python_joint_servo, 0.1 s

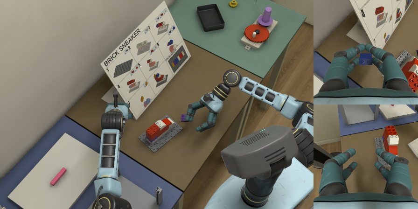R joints 18 53 -22 96 108 -77 14, 448 -192 110, 0 82 -57, 100 1 0, 44, tips 19 -30 131, 19 30 131, -19 30 131, -19 -30 131. L joints 62 14 -62 63 -124 49 -90, 682 -8 123, 54 -47 -70, -66 -75 -1, 0, tips 19 5 131, 19 -8 131, -19 -21 131, -19 23 131. Torso joints 722. Base. Camera -96 421 1446, 44 -35 -83, -64 -77 -2
right.servo_j([0.320, 0.918, -0.390, 1.682, 1.883, -1.349, 0.239])
right.gripper.move(0.044)
right.move_thumb(0.019, -0.030, 0.131)
right.move_index(0.019, 0.030, 0.131)
right.move_middle(-0.019, 0.030, 0.131)
right.move_ring(-0.019, -0.030, 0.131)
left.servo_j([1.074, 0.240, -1.077, 1.102, -2.167, 0.851, -1.576])
left.gripper.move(0.000)
left.move_thumb(0.019, 0.005, 0.131)
left.move_index(0.019, -0.008, 0.131)
left.move_middle(-0.019, -0.021, 0.131)
left.move_ring(-0.019, 0.023, 0.131)
torso.move(0.722)
base.move(0.000, 0.000, 0.000)

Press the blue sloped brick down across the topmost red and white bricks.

right.gripper.move(0.043)
right.move_ring(-0.019, -0.029, 0.131)
left.servo_j([1.071, 0.284, -1.062, 1.223, -2.000, 0.927, -1.787])
left.move_thumb(0.019, 0.003, 0.130)
left.move_index(0.019, -0.005, 0.129)
left.move_middle(-0.019, -0.016, 0.130)
left.move_ring(-0.019, 0.017, 0.130)
base.move(0.000, 0.000, -0.001)
